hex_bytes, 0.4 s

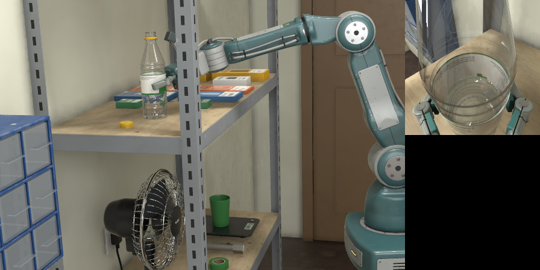R -144 242 1608, -83 26 -49, -51 0 86, 57. Camera 862, -1 23 97, 100 4 0

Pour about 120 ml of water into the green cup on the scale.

7D87FA8147F1801804434
